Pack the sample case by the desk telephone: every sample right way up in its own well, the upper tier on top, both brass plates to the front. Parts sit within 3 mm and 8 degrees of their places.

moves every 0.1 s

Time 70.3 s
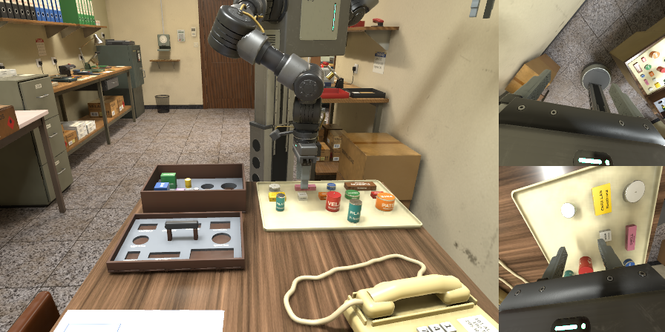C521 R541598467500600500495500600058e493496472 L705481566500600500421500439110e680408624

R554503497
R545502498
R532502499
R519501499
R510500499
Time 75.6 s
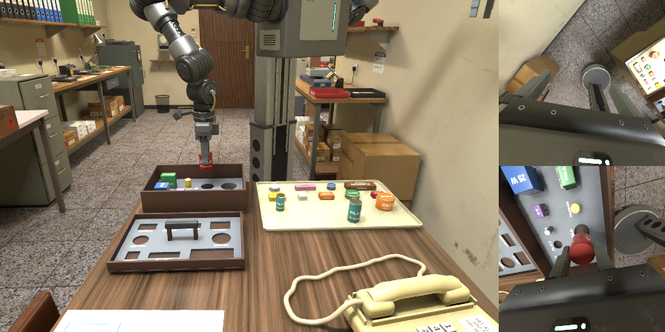C521 R467590492500600500495500600041e431472507 L705481566500600500421500439110e680408624

R501518500
R501528500
R500531500
R500526500
R500517500
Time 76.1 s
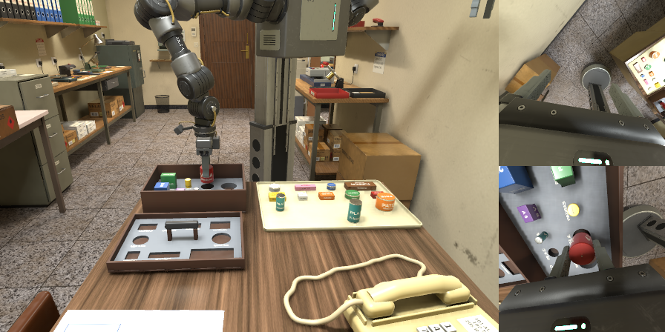C521 R467603492500600500495500600041e436479501 L705481566500600500421500439110e680408624

R500510501
R500506501
hold
hold
hold
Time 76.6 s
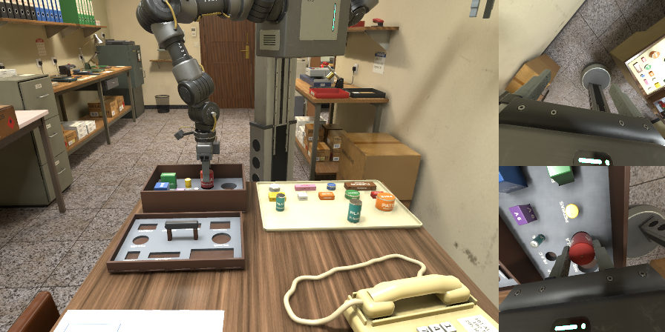C521 R467606492500600500495500600041e437481499 L705481566500600500421500439110e680408624

R500501499
R500503500
R500505500
R500506500
R500506500
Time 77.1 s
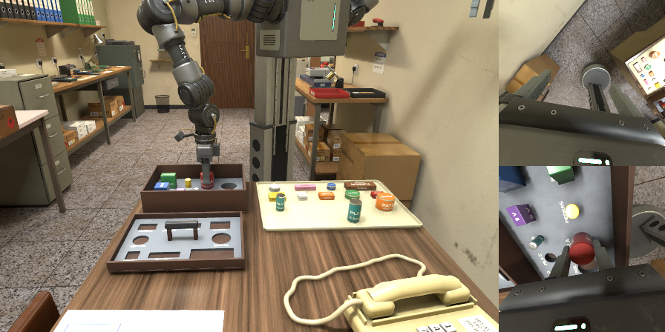C521 R467608492500600500495500600041e438482498 L705481566500600500421500439110e680408624

R500506501
R500505500
R500505500e505502495
R500505500
hold
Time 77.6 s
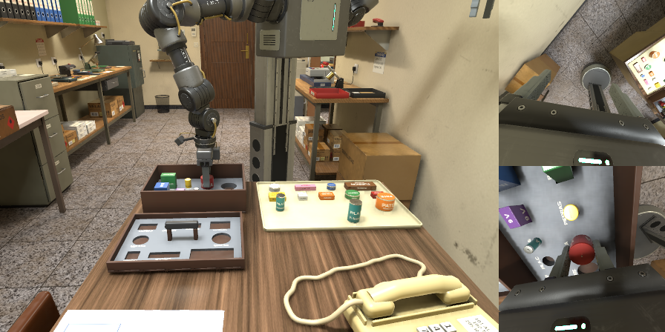C521 R467611492500600500495500600041e441484496 L705481566500600500421500439110e680408624

hold
hold
R500500501500500500511
hold
R500500500
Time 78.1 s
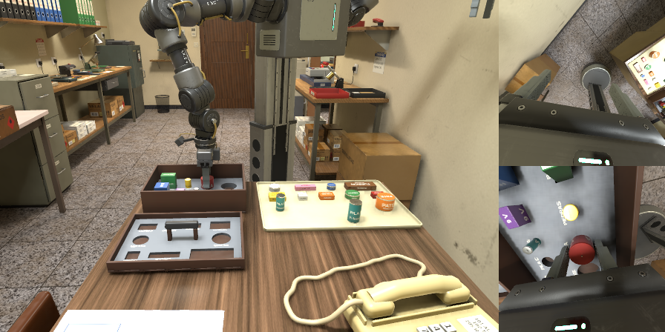C521 R467611492500600500495500600052e441484496 L705481566500600500421500439110e680408624

hold
hold
R500493500
R500483500
R504470498
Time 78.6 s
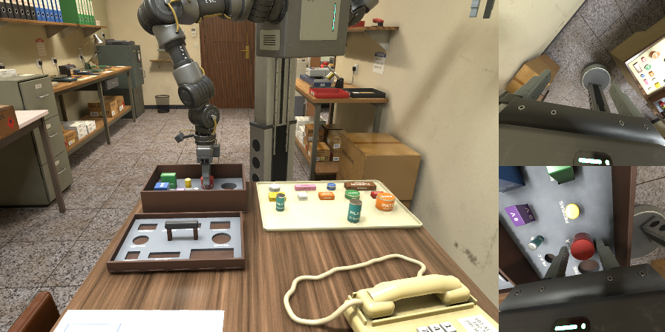C521 R467608492500600500495500600052e439482498 L705481566500600500421500439110e680408624

R511460496500500500490
R523462489
R536475483
R546489477
R550499475
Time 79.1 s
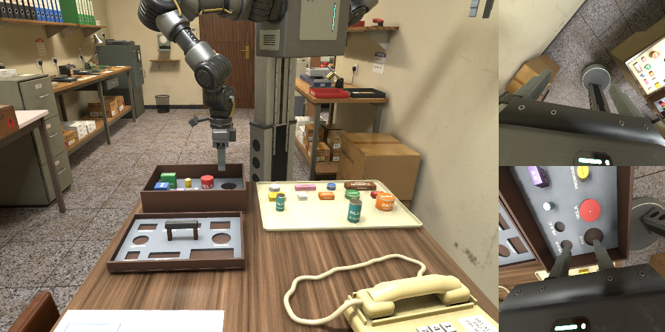C521 R483593484500600499495501600042e439479497 L705481566500600500421500439110e680408624

R551505475
R550507476
R550506476e545514470
R549506477
R549507477
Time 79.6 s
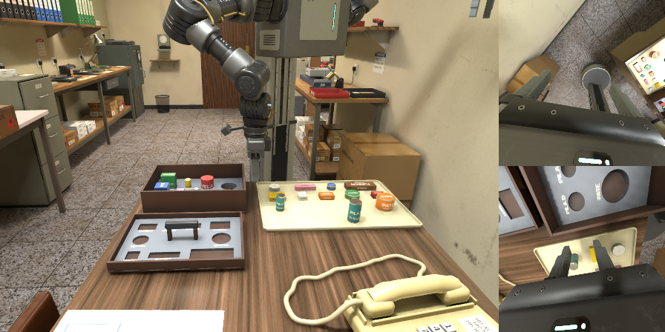C521 R509597472500600500495500600042e460487482 L705481566500600500421500439110e680408624

R548508477
R540506481
R529504486
R517502492
R509501496
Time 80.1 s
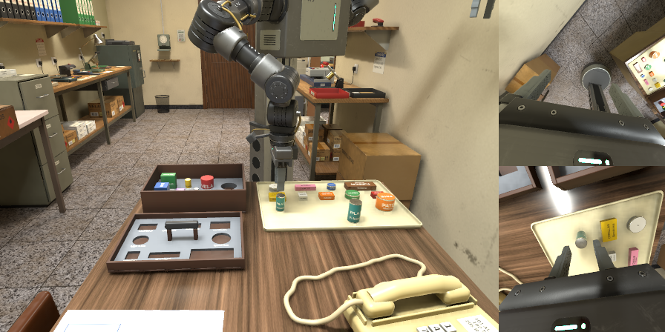C521 R524599464500600500495500600042e477492475 L705481566500600500421500439110e680408624

R504501498
R501500499
hold
hold
hold
R500508500
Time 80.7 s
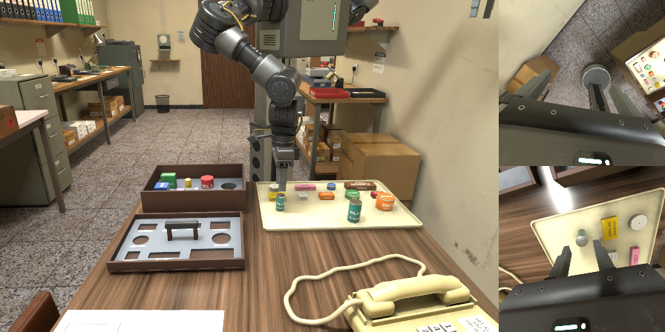C521 R525599464500600500495500600042e478492475 L705481566500600500421500439110e680408624

R500516500
R500523501
R500524500
R500520500
R500515500
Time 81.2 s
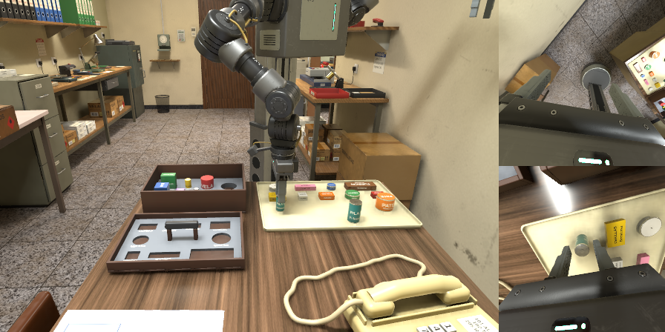C521 R525609463500600500495500600042e481498475 L705481566500600500421500439110e680408624

R500509501
R500505501
R500502500
hold
hold
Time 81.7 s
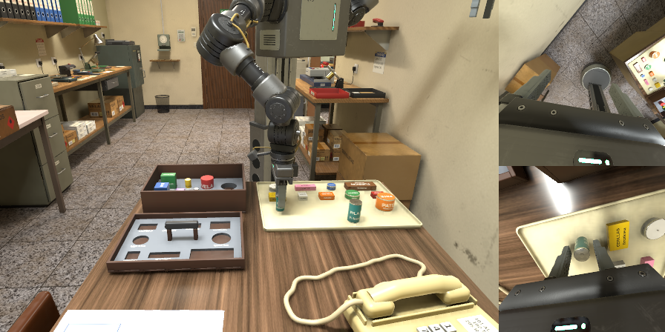C521 R525612463500600500495500600042e482500476 L705481566500600500421500439110e680408624

R500500501500500500475
hold
hold
hold
hold
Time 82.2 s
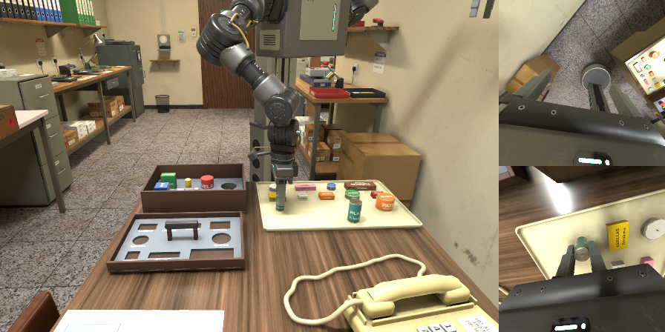C521 R525612464500600500495500600025e482500476 L705481566500600500421500439110e680408624

hold
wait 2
R499489500
R499476500
R495461500
R489453502
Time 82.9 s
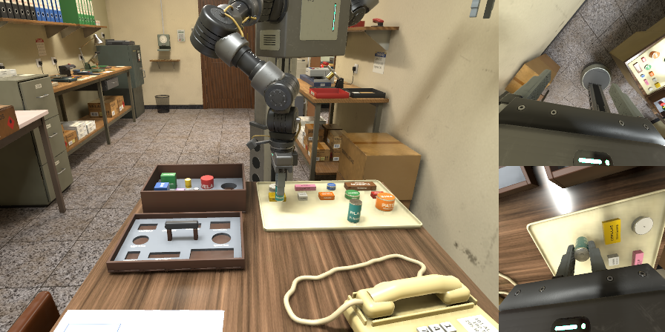C521 R524604464500600500495500600025e478495475 L705481566500600500421500439110e680408624

R475454504
R464462507501500500500
R452476508
R447489509
R443500510
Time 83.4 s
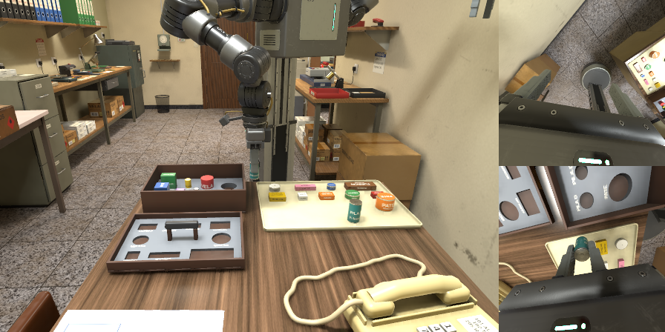C521 R503588468500600500494500600025e458483483 L705481566500600500421500439110e680408624

R443503509
R444505509
R448505509
R458504508
R471502505
